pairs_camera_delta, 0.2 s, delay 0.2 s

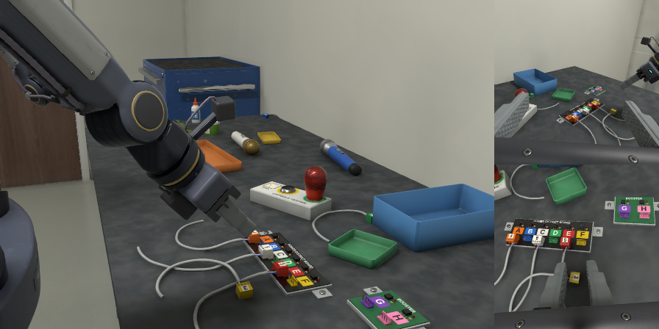R -10 78 678, 54 59 60, 52 32 -79, 23. L -234 -125 966, 88 19 -43, -47 28 -84, 110. Base. Camera 399, -1 -96 -28

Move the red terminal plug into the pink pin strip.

R: position x=+26 y=+10 z=+37 rotation rx=-7.5 ry=+1.9 rz=+9.9 | L: position x=+0 y=+0 z=+0 rotation rx=+0.0 ry=+0.0 rz=+0.0
